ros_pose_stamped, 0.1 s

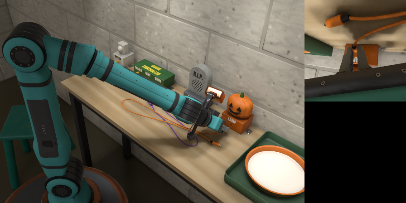R 515 -456 36, 66 -38 -65, 25 93 -29, 11. Camera -369 -791 871, 62 49 -61, 61 -79 0
pose: {position: {x: 0.5151, y: -0.4561, z: 0.0358}, orientation: {x: 0.062, y: 0.907, z: -0.183, w: 0.373}}
gripper: {position: 0.0107}

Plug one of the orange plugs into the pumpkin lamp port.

pose: {position: {x: 0.5198, y: -0.4569, z: 0.0351}, orientation: {x: -0.006, y: 0.905, z: -0.177, w: 0.386}}
gripper: {position: 0.0001}
